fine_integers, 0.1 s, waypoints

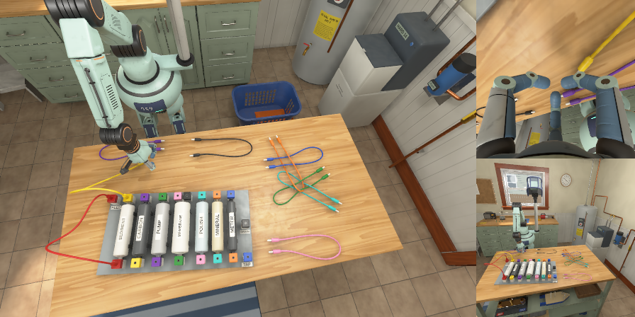R 417 9 55, -7 13 -99, -91 -41 1, 20, tips 0 -18 133, 16 9 133, -16 9 133. Base. Camera 884 261 937, -42 12 -90, 18 98 4
41726,881,5530,-25731,16569,1961,2001,0,-1815,13261,1557,881,13272,-1559,895,13284,0,0,0

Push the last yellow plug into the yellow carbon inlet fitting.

40990,-1097,5115,-26786,15959,815,2625,0,-2115,13261,1857,1081,13272,-1859,1095,13284,0,39,0
